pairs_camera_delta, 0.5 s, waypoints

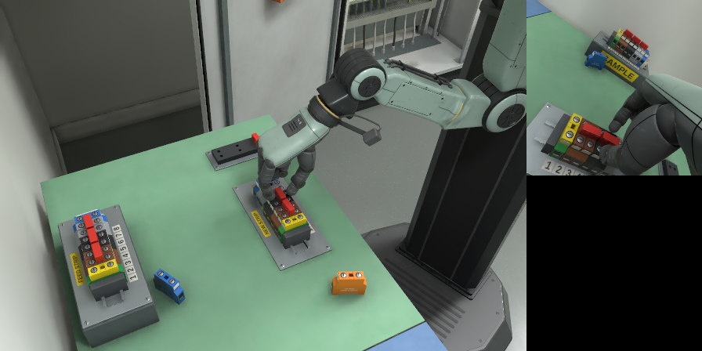R 35 28 964, -8 72 69, -95 16 -28, 11, tips 19 36 148, 21 79 150, 8 53 81, -13 49 73. Base. Camera 794, 0 -70 -72

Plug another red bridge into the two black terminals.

position x=+0 y=+1 z=+1 rotation rx=+0.1 ry=-0.5 rz=-0.5 grip=-1 thumb thumb_x=+0 thumb_y=-1 thumb_z=+0 index index_x=-1 index_y=-1 index_z=+0 middle middle_x=-1 middle_y=-1 middle_z=+7 ring ring_x=+0 ring_y=-1 ring_z=+7 | base forward=+0 left=+0 turn_left=+0.0
